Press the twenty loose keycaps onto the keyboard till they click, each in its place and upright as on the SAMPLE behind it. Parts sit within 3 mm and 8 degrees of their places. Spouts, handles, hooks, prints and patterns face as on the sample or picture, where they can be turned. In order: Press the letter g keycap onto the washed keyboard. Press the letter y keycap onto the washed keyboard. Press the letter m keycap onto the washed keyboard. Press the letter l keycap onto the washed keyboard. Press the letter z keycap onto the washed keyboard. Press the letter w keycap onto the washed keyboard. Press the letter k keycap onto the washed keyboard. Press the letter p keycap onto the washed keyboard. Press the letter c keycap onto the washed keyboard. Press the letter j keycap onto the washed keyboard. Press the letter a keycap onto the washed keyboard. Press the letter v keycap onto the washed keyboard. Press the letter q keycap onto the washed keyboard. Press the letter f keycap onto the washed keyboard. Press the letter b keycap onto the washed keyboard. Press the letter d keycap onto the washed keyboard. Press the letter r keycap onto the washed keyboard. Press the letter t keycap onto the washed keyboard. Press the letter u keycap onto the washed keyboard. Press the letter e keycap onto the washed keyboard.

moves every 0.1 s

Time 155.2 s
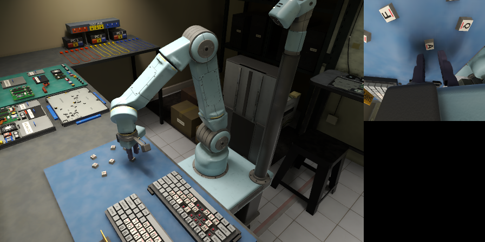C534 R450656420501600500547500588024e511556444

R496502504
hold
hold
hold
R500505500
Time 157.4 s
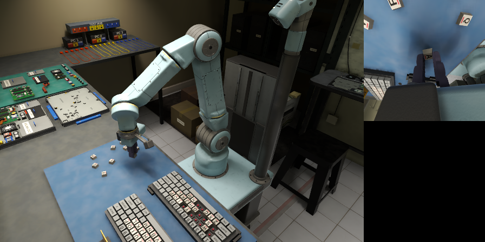C534 R453651417500600500534500594015e515555445

R525486475500473500500
R530492470500468500500
R531497469500467500500
R531499469500466500500
R531500469500466500500
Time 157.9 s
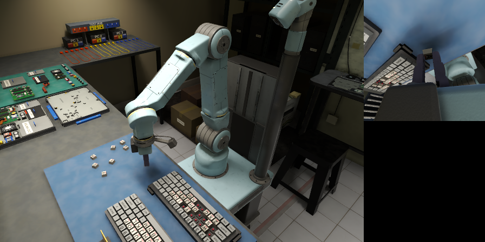C534 R470647401500600500474500597015e522554446

R532500469500465500500
R531500470500466499500
R531500469500467499500
R530500469499467500500
R531500469499466500500
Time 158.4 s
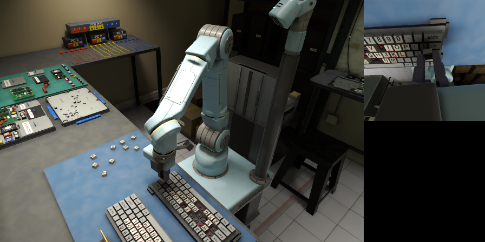C534 R487647384500600500421500562015e524554443

R531500469500466499500
R531500469500466499500
R531500469499467500500
R531500469499467500500
R531500469500466500500
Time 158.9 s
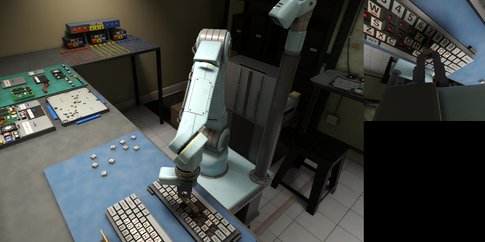C534 R504647367500600500400500502015e523556436

R531500469500466500500
R531502469500467499500
R529504471500469499500
R525506475499473500500
R519508481499479500500
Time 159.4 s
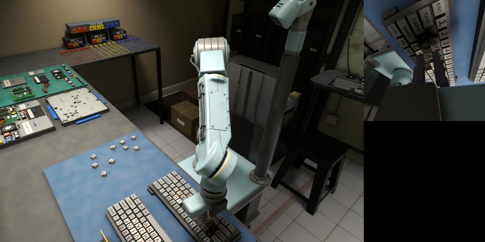C534 R519649352500600500415500447015e520559424

R513507487500486500500
R508505492500492500500
R504502497500496500500
hold
hold
hold
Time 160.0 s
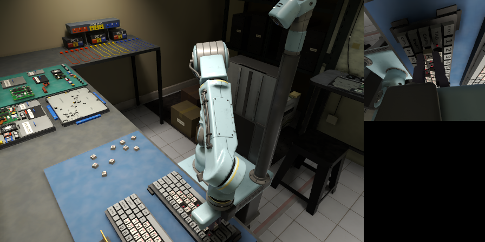C534 R522651348500600500422500438015e519560420

R499504500
R500508500
R500508500
R500505500
R500503500
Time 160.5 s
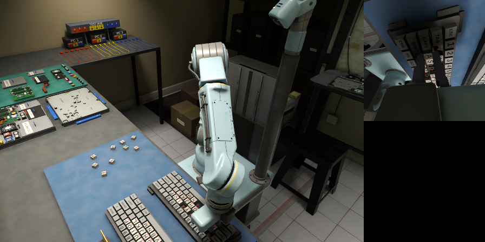C534 R522654348500600500421500438015e518561418

R500502500500500500505
hold
hold
hold
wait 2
R501499501
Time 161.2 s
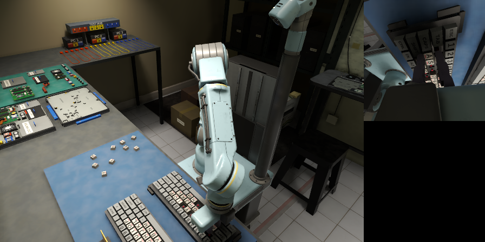C534 R522654348500600500421500438020e518561418

R501497500
R499496499500500500480
R496498497
R494500497
R496503498
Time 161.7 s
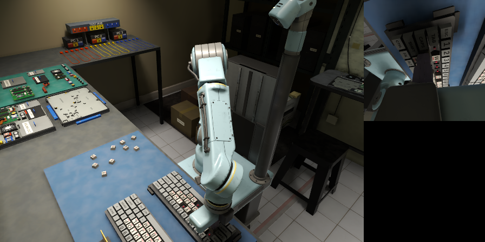C534 R520653348500600500421500438000e518561418

R499505499
R500509500
R500512500
R500513500
hold
hold
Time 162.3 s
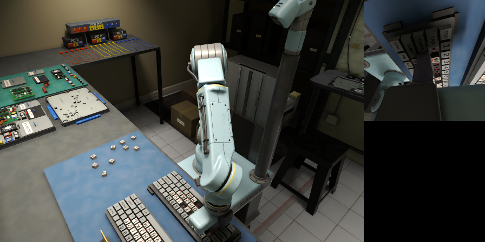C534 R520655347499600500421499438000e517562417

R500500500
R499489500500500499518
R495486503
R490491507500501500500
R480497512500503500500
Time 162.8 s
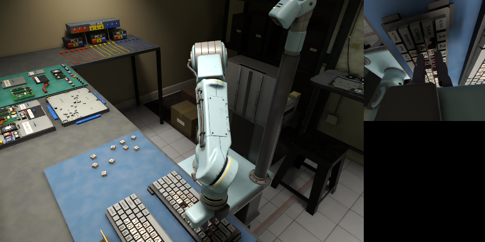C534 R517651349500600500421500439023e518560420

R471498519500504500500
R461498525500505500500
R455499528500505500500
R453500530500505500500
R453501530500505500500
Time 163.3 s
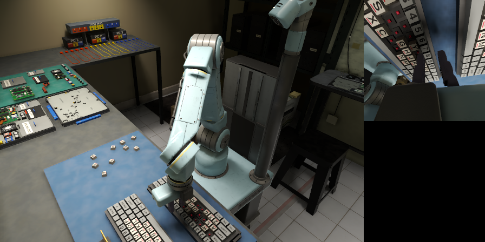C534 R495650364500600499415500447024e516558430

R453500530500506500500
R453500530501506500500
R453500530501506501500
R452501530500506501500
R452500530500505500500
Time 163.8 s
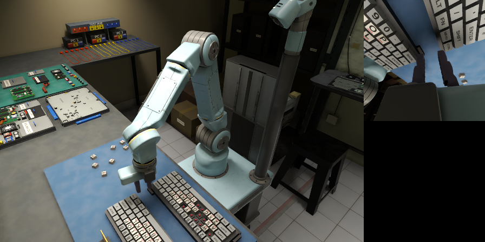C534 R471650379500600500410500456024e512557436

R453500529500505500500
R452502530500506500500
R453503530500506500500
R453507529500506500500
R455509528500505500500
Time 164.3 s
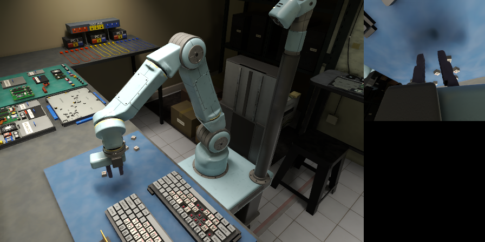C534 R443652397500600500406500466024e502560437

R462510525500504500500
R471509519500503501500
R480507513500503501500
R488505507
hold
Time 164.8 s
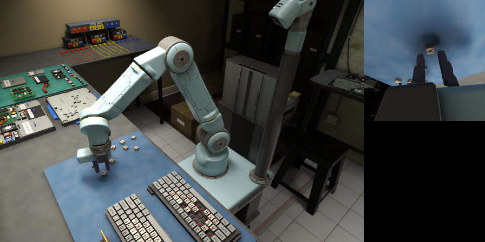C534 R431656404500600500404500471024e493563438

hold
R500500500
hold
R500501500
R500505499
R500509499
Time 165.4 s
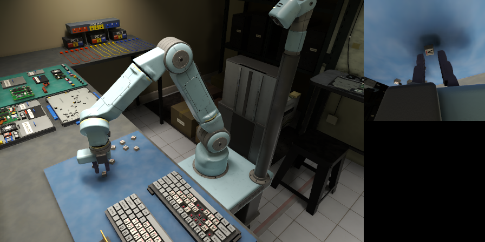C534 R431657405500600500404500471024e492563438

R500509500
R500506500
R500504500
hold
hold
R500500500500500500488
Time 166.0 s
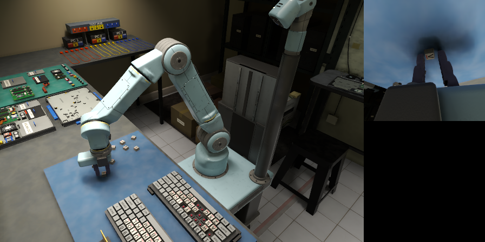C534 R431660405500600500404500471024e490564437

hold
hold
hold
hold
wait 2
R500497500
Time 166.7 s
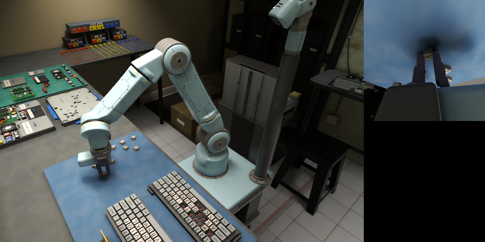C534 R431660405500600500404500471015e490564437

R501492500
R505484498
R511478495500499500500
R521478490500497500500
R531481485500496500500
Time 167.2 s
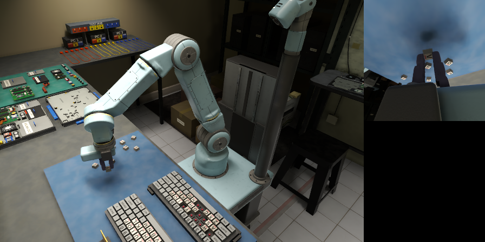C534 R436652402500600500405500469015e497561439

R541486480500495500500
R548491478501494500500
R551496476501493500500
R551499476500493499500
R551500476500494499500
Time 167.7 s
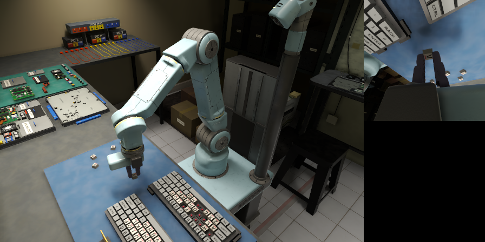C534 R464647389500600500410500457015e512557440

R550500476500494500500
R551500476500493500500
R551500476500493500500
R550501477500494500500
R550500477500494499500
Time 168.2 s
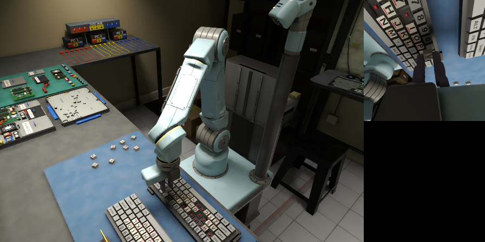C534 R488647377499600500415500448015e521555440

R551501476500494499500
R548503477500494500500
R540506481499495500500
R532509485499496500500
R521508490500497499500
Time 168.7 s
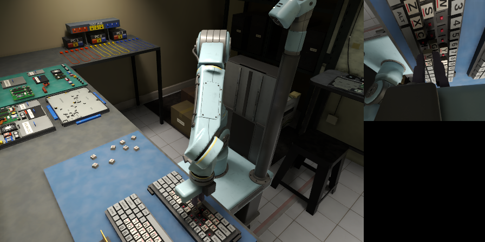C534 R513650366500600500421500439015e522556435

R512505494
R505502497
hold
hold
hold
R500504500
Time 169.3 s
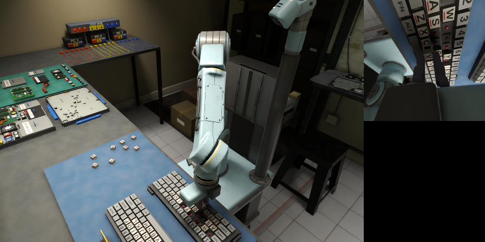C534 R515651365500600500421500439015e522556433

R501507500
R501507500
R500505500
R500504500
R500502500500500501505
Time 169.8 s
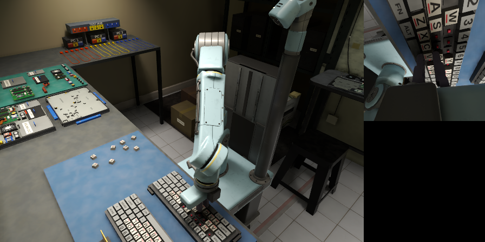C534 R515654364500600500421500439015e521557431

hold
hold
hold
hold
hold
R501499501
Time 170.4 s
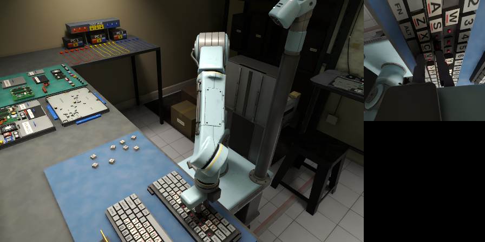C534 R515654364500600500421500439020e521557431

R500497500
R499496499500500500480
R496498497
R495500496
R496503497
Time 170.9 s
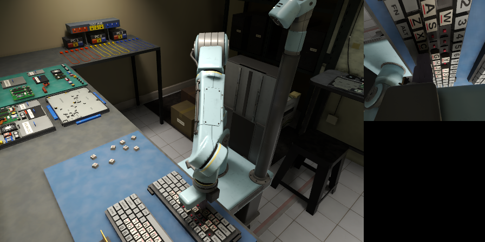C534 R514653363500600500421500439000e521557431

R498505499
R500509500
R500511500
R500512501
hold
hold
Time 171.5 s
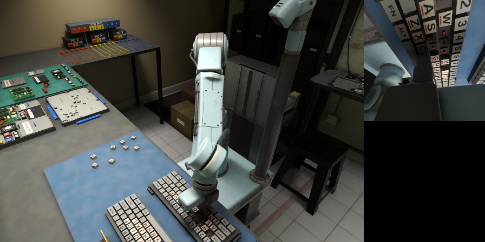C534 R514655363499600499421499439000e520557430

R500499500
R499489501501499499518
R497487505
R494491509
R487496516500499500500
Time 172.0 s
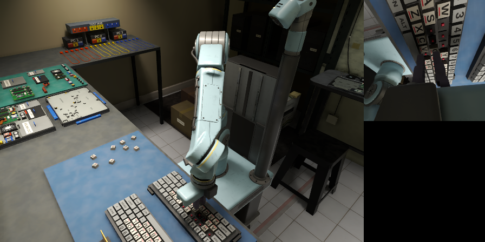C534 R513651365500600500422500438015e522556434

R480498525
R474499534500498500500
R471499538500497500500
R469500540500497500500
R468500541500498500500
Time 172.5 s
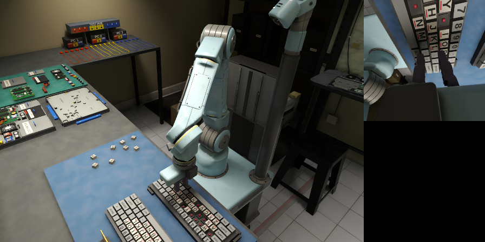C534 R498650383500600500424500435024e527554445

R467500542500498500500
R468500541500497500500
R468500540500497500500
R468500541500497500500
R468500542501497500500
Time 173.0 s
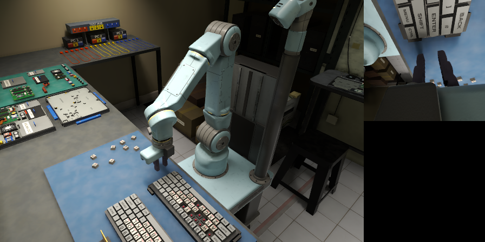C534 R481650406501600499427500431024e531554451

R468501541501497501500
R468502540500498501500
R468503540500498500500
R468506540500497500500
R469509539500497500500
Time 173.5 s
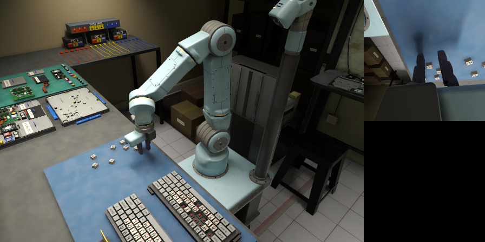C534 R463652428500600499431500428024e526554452

R475510532500498500500
R480510526500498500500
R487507517
R492505510
R496503504
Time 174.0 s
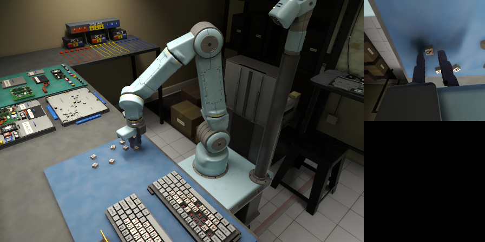C534 R454656440500600499433500426024e517555451

hold
hold
hold
R501504500
R501509500500501500500
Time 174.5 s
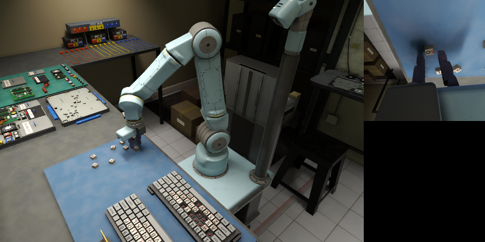C534 R454657441500600500433500426024e516555451

R500510500
R500507500
R500503500
R500501500500500500488
hold
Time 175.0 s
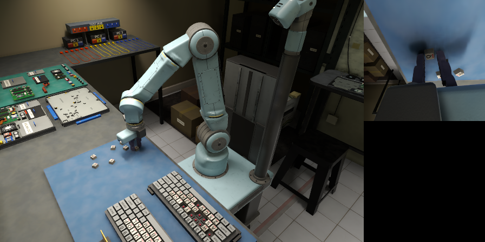C534 R454660441500600500432500427018e514555450

hold
hold
hold
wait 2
R500497500
R500492500
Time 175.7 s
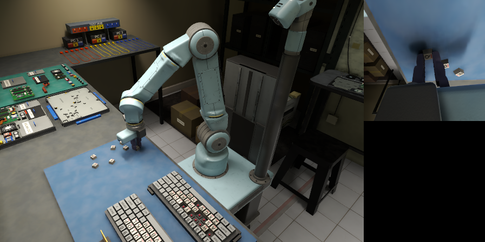C534 R454660441500600500432500427015e515555450

R502484497501503500500
R505479492501508500500
R510478485500514500500
R514481478500521500500
R518486471500528500500
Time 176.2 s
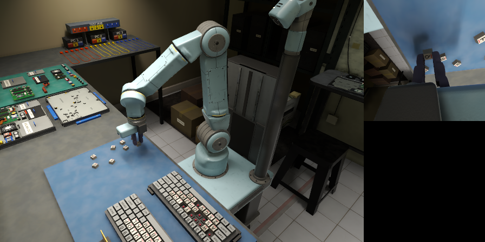C534 R458649435500600500419500442015e524554452

R521492466500532500500
R523497464501534500500
R523499464501535500500
R522500466500534500500
R522500466500534500500
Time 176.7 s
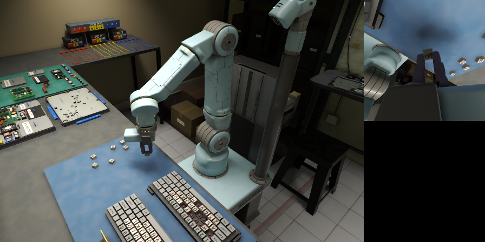C534 R468647418500600500400500494015e529554452

R522500466500534500500
R521500466500533500500
R521500466500533500500
R521500466500534500500
R522500466500534500500
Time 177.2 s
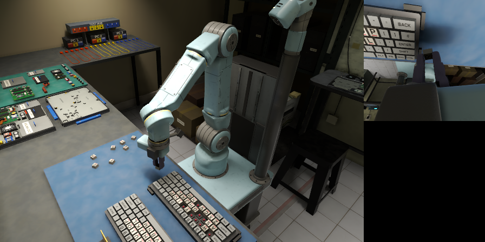C534 R481647397500600500419500559015e528554449

R522500466500534500500
R521501466500533500500
R521501466500533500500
R521500466500533501500
R521500466500533500500
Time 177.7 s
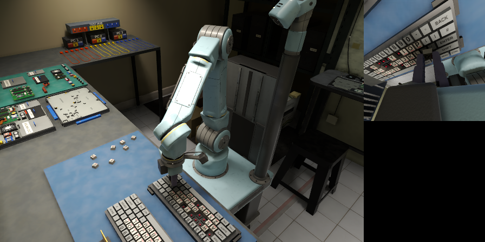C534 R493647379500600500469499595015e524555442

R522500466499534500500
R522500465500534500500
R523499464500535500500e488506478
R522500464500535500500
R522501465499535500500
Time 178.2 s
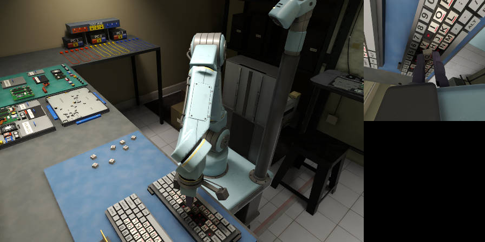C534 R505647360500600501532499595015e518558430

R522502465499534500500
R519505469500531500500
R517508474500526500500
R512509481500519500500
R508506488500512500500
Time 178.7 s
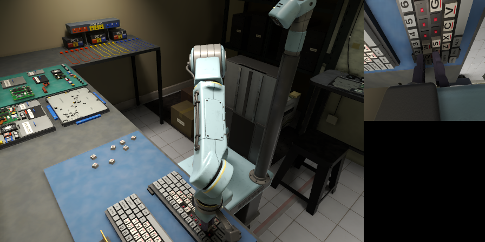C534 R515650344500600501575500567015e517562417

R504503493499507500500
hold
hold
hold
hold
R499504500
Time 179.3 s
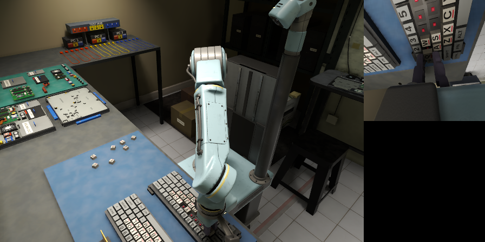C534 R516651342500600500579500562015e517563415

R499508500
R499508500
R500505501
R500503500
R500502500500500500505
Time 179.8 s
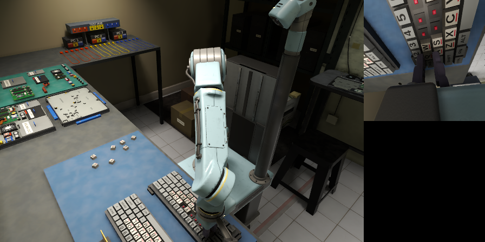C534 R516654343500600500579500562015e517563414

hold
R500500500
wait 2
R500499500
R499498499
R499497500
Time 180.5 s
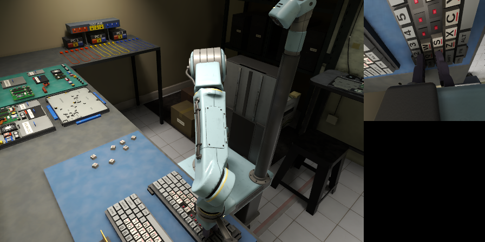C534 R516654342500600500579500562020e517563414

R501497501500500500480
R504498503
R506500503
R504502502
R502505501
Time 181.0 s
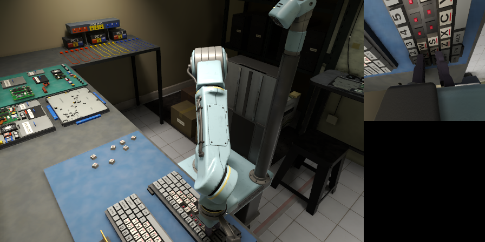C534 R517654343500600500579500562018e518563415

R500510501
R500513500
R499513500
hold
hold
R499500499
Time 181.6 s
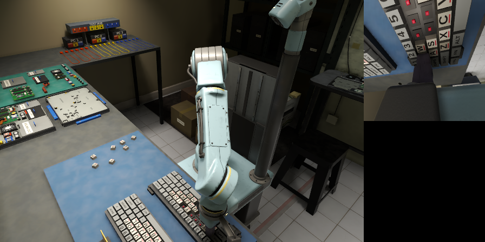C534 R518655344500600499579500562000e518563414

R498489500501500500518
R495486503
R491491508500498500500
R482497514500497500500
R474498521500496500500
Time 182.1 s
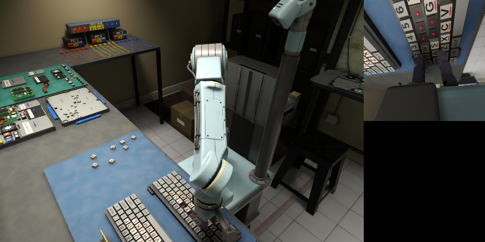C534 R515651346500600500577500563023e518561419

R467499528500494500500
R461500533500493500500
R459500536500493500500
R459500535500493500500
R459500535500493500500
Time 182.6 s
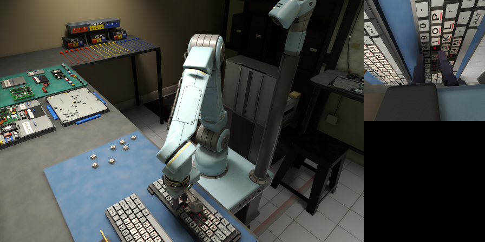C534 R493650364500600500569500573024e516558431

R458500535500493500500
R458500535501493500500
R459500535501493500500
R459500535500493500500
R458500535500492501500
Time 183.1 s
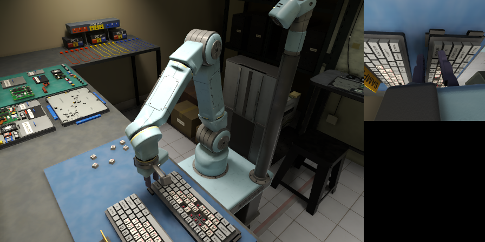C534 R470650384500600500558500581024e514557438

R458500535500492501500
R459500535500493500500
R459501535500493500500
R458504535500493500500e479504507
R459507533500493500500
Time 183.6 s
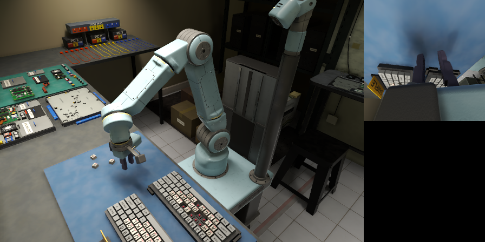C534 R448651403500600500546500589024e506558441

R461509533500493500500
R467510528500494500500
R474510522500496501500
R483508514501497501500
R490504508
